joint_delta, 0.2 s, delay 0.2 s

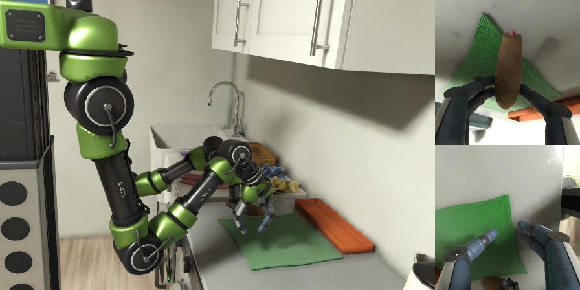R joints -17 8 127 -14 -97 -165, 494 -126 952, 0 0 -100, -100 10 0, 33, tips 0 -26 146, 12 25 146, -12 25 146. L joints -18 4 120 -23 -83 -116, 551 80 915, 30 -33 -89, 74 67 0, 35, tips 0 26 145, 12 -26 146, -12 -27 146. Torso joints 584. Base. Camera 116 -1015 1466, 27 92 -27, 96 -26 7

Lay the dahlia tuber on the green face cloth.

R500500500500500500501t500500500i500500500m500500500 L489578399741581228485t500490497i500509498m500509498 B500500500
